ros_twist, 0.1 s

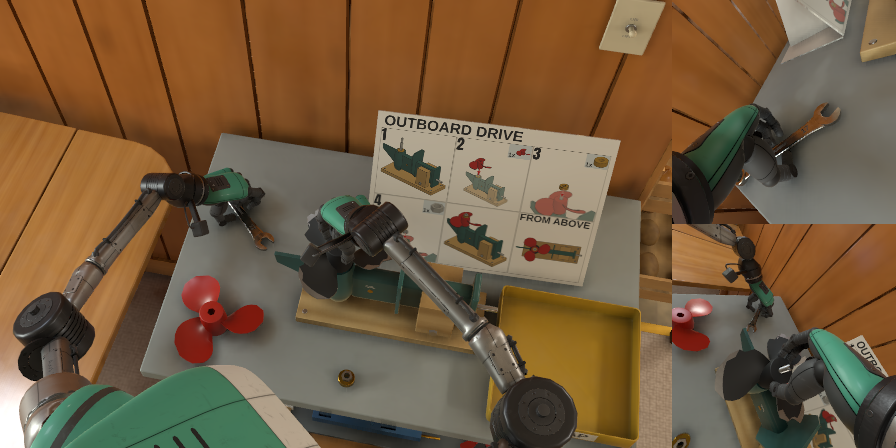R 553 87 209, 0 0 -100, 63 78 0, 39, tips 15 19 124, 23 74 125, 6 71 125, -10 40 60, -21 40 54. L 644 344 1, 12 -9 -99, -82 56 -14, 15, tips 18 -26 106, 17 -68 108, 7 -43 74, -10 -40 66, -22 -39 60. Base. Camera -72 -208 1417, 47 22 -86, 42 -91 -1

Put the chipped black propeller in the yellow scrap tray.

right_twist: {linear: {x: 0.003, y: 0.004, z: 0.038}, angular: {x: 0.00, y: 0.00, z: 0.00}}
right_gripper: {position: 0.023}
right_thumb: {thumb_x: 0.000, thumb_y: 0.000, thumb_z: 0.000}
right_index: {index_x: 0.000, index_y: 0.000, index_z: 0.000}
right_middle: {middle_x: 0.000, middle_y: 0.000, middle_z: 0.000}
right_ring: {ring_x: 0.001, ring_y: 0.010, ring_z: -0.015}
right_little: {little_x: 0.000, little_y: 0.000, little_z: 0.000}
left_twist: {linear: {x: 0.000, y: 0.000, z: 0.000}, angular: {x: 0.00, y: 0.00, z: 0.00}}
left_gripper: {position: 0.015}
left_thumb: {thumb_x: 0.000, thumb_y: 0.000, thumb_z: 0.000}
left_index: {index_x: 0.000, index_y: 0.000, index_z: 0.000}
left_middle: {middle_x: 0.000, middle_y: 0.000, middle_z: 0.000}
left_ring: {ring_x: 0.000, ring_y: 0.000, ring_z: 0.000}
left_little: {little_x: 0.000, little_y: 0.000, little_z: 0.000}
cmd_vel: {linear: {x: 0.000, y: 0.000}, angular: {z: 0.00}}
